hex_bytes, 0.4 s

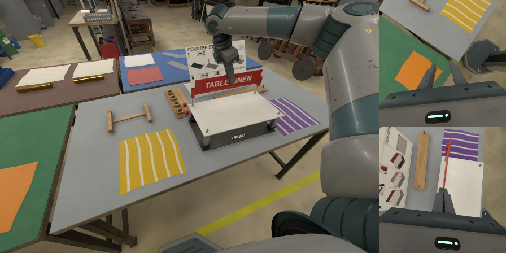R 197 336 631, 40 91 13, 31 0 -95, 3. L -523 298 117, 15 94 31, 89 0 -45, 45. Base. Camera 555, 0 72 70, 100 0 0

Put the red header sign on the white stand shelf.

7D87F8861800800800FFF800800800800800800A69800800800
